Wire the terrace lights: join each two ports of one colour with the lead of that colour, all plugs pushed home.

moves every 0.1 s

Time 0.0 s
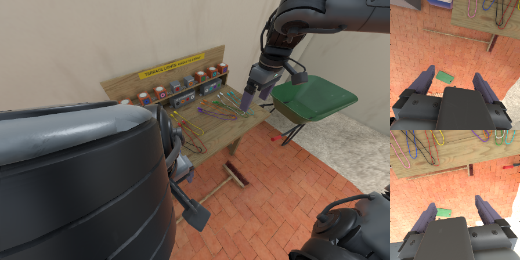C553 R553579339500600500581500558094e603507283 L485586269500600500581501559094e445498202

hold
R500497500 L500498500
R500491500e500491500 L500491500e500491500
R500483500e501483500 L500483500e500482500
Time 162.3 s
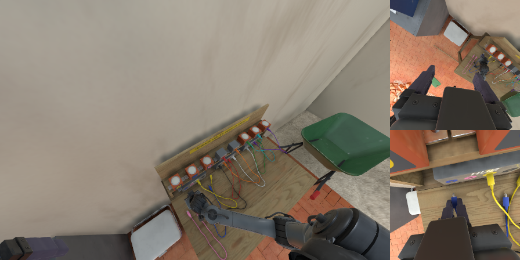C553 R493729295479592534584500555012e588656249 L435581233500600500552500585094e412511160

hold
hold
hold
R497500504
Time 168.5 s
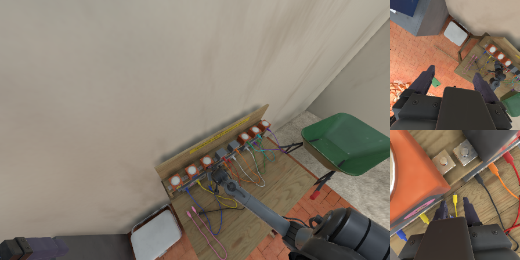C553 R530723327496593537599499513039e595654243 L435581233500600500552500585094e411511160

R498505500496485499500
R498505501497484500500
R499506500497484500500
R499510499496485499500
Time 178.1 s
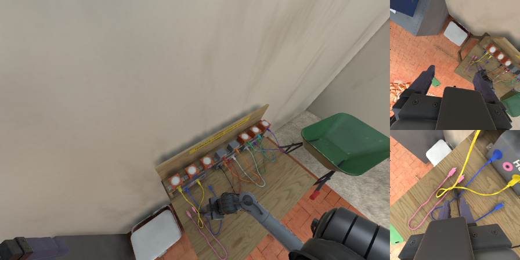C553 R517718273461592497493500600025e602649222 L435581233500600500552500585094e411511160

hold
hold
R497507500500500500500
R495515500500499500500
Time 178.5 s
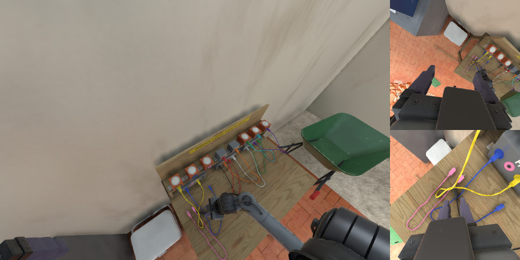C553 R516719273461592497493500600025e602649222 L435581233500600500552500585094e411511160

R493524499500498500500
R491531498500498500500
R487530498
R486525498
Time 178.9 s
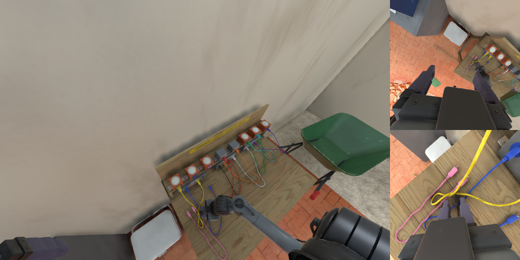C553 R511733272461592496491501600025e599651226 L435581233500600500552500585094e411511160

R489520499
R494516499
R501510500
R507504500500499500500
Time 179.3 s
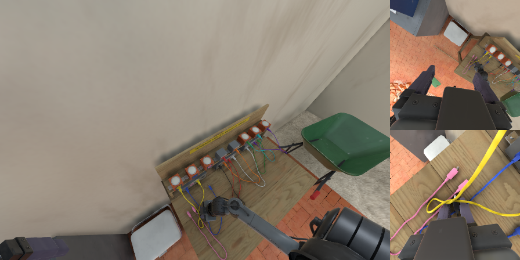C553 R509738272460592496490500600026e597652228 L435581233500600500552500585094e411511160

R507502500
R505502499500500500500
hold
R503502499500500499474
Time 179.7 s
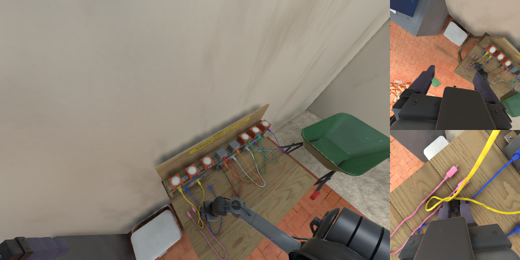C553 R510738272459591496490499599026e598652228 L435581233500600500552500585094e411511160

hold
hold
hold
R503501497
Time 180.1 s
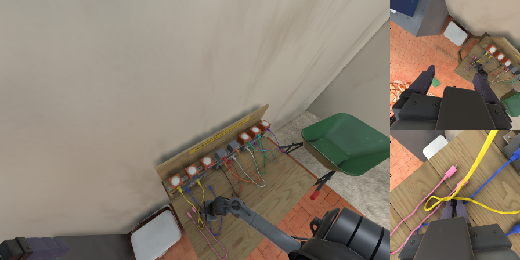C553 R510739273460592497490499599012e598652228 L435581233500600500552500585094e411511160

hold
hold
hold
R505494498
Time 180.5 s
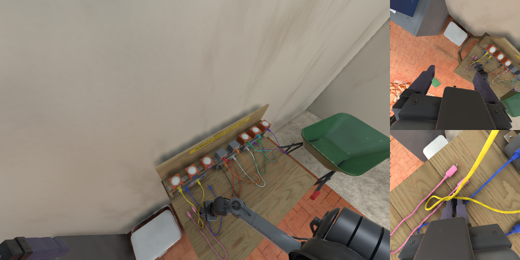C553 R511738272460592497490499599012e598652228 L435581233500600500552500585094e411511160

R509486499
R516479504499502500500
R521476507499505500500
R519482511500511500500
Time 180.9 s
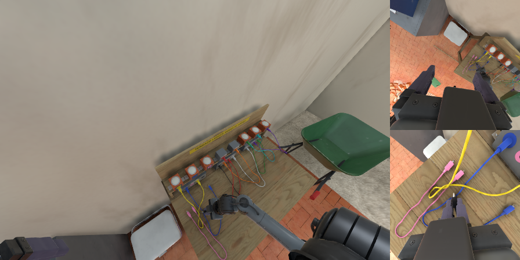C553 R518729274460592498496500600012e603649225 L435581233500600500552500585094e411511160

R512490514500515500500
R507493516500517500500e497498485
R507494518500518500500e495498485
R509495517500518500500e496497487
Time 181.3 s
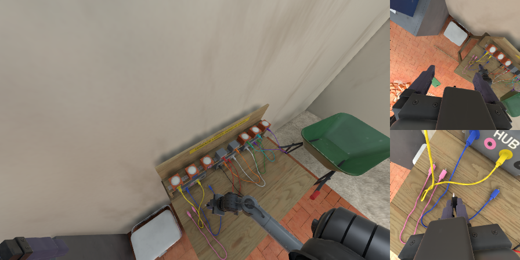C553 R522726281461592508522501598012e603648219 L435581233500600500552500585094e411511160

R509494517501517500500e497497488
R509494516501517500500
R508494516500517499500
R506495519500517499500
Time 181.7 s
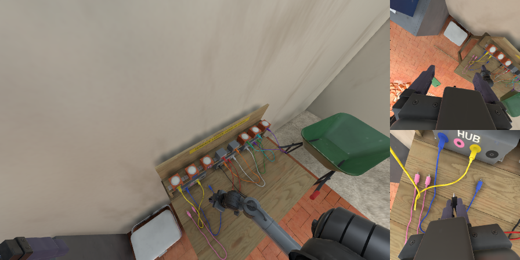C553 R526723289465592518547500588012e601647215 L435581233500600500552500585094e411511160

R503497521500517500500
R500500523500517500500
R497502526500518499500
R494503529500518499500
